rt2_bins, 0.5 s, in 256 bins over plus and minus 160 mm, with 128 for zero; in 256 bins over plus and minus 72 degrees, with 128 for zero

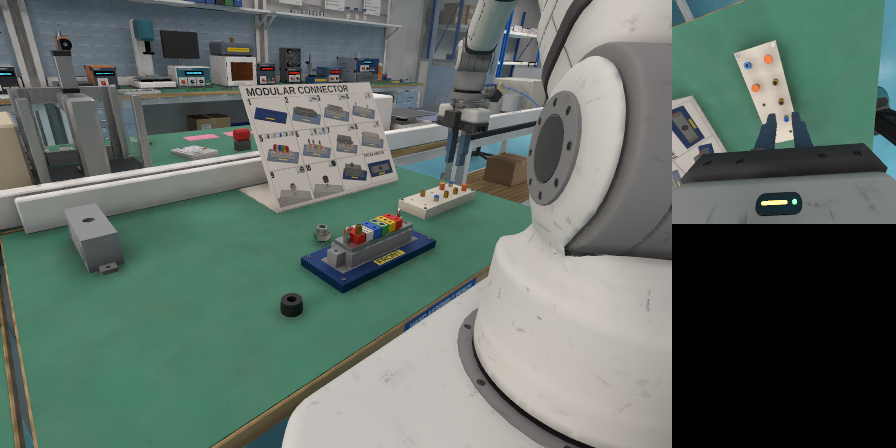R 488 -516 123, 1 1 -100, -99 17 0, 22. Base. Camera 26 275 346, 67 -61 -42, -66 -75 4

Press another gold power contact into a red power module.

0 132 101 89 128 128 128 205 128 128 128
